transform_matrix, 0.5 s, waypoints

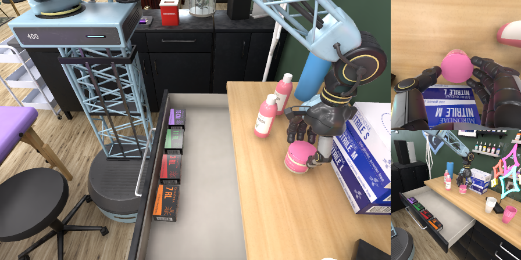R 456 788 208, 1 0 -100, -100 0 -1, 72, tips 0 -46 176, 30 42 178, 0 50 178, -30 39 178. Camera 863 486 700, -70 -3 -72, -3 100 -1
matrix: -0.005 -1.000 0.007 0.456 -1.000 0.005 0.004 0.788 -0.004 -0.007 -1.000 0.208; gripper: 0.072; thumb: 0.000 -0.046 0.176; index: 0.030 0.042 0.178; middle: 0.000 0.050 0.178; ring: -0.030 0.039 0.178

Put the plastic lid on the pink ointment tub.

matrix: -0.003 -1.000 0.012 0.463 -1.000 0.003 -0.004 0.778 0.004 -0.012 -1.000 0.206; gripper: 0.057; thumb: 0.000 -0.036 0.175; index: 0.030 0.038 0.178; middle: 0.000 0.038 0.178; ring: -0.030 0.038 0.178
